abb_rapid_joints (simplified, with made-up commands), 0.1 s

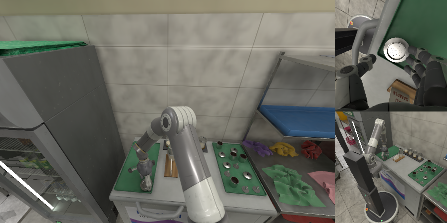R joints -3 46 21 106 -32 50 14, 502 178 60, -19 -3 -98, 97 15 -19, 80, tips 0 -53 176, 30 51 179, 0 51 178, -30 51 178. Torso joints 871. Base. Camera 27 138 902, 83 -17 -53, -20 -98 0
MoveAbsJ [-3.5,45.7,21.4,106.2,-32.4,49.8,14.1], v10, fine, tool0;
g_MoveTo 79.9;
Set_thumb [0.0,-52.5,176.2];
Set_index [30.3,50.6,178.5];
Set_middle [0.0,50.7,178.4];
Set_ring [-30.3,50.5,178.0];
Set_torso [871.0];
Set_base [0.0,0.0,0.0];

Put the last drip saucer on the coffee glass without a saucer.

MoveAbsJ [-4.1,47.8,20.5,105.8,-32.6,47.7,15.2], v150, fine, tool0;
g_MoveTo 80.3;
Set_thumb [0.0,-53.5,176.2];
Set_index [30.3,50.9,178.6];
Set_middle [0.0,50.3,178.4];
Set_ring [-30.3,50.9,178.8];
